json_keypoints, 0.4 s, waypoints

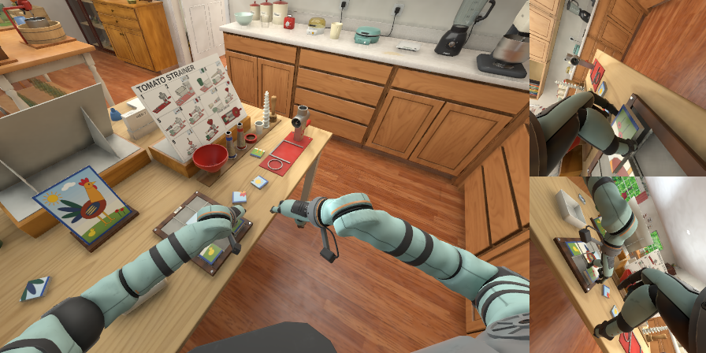R 390 -153 161, 34 0 -94, 60 77 22, 46, tips 12 -1 105, 13 79 105, 5 37 62. L 485 -16 37, 22 20 -96, -70 72 -1, 31, tips 13 -10 105, 13 -70 106, 5 -38 52. Base. Camera 103 -20 644, 67 -17 -72, -23 -97 1
{"right": {"points": [348.9, -152.5, 273.8, 370.1, -178.3, 153.9, 410.1, -127.6, 168.3], "thumb": [12.3, -0.9, 104.6], "index": [12.5, 79.1, 105.3], "middle": [5.2, 36.7, 62.1]}, "left": {"points": [458.0, -39.5, 151.8, 466.7, 2.5, 36.8, 502.5, -34.3, 37.5], "thumb": [13.2, -9.8, 104.6], "index": [13.2, -69.5, 105.6], "middle": [5.2, -38.0, 52.3]}, "base": [0.0, 0.0, 0.000]}

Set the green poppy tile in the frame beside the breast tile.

{"right": {"points": [349.4, -151.9, 274.9, 370.0, -178.5, 155.1, 410.0, -128.4, 168.8], "thumb": [12.3, -0.8, 104.6], "index": [12.5, 79.3, 105.2], "middle": [5.2, 36.7, 62.2]}, "left": {"points": [457.6, -38.5, 140.7, 472.5, -2.7, 25.8, 497.5, -28.4, 26.6], "thumb": [13.6, -20.1, 103.5], "index": [13.8, -59.0, 104.7], "middle": [5.2, -38.0, 52.2]}, "base": [0.0, 0.2, 0.000]}
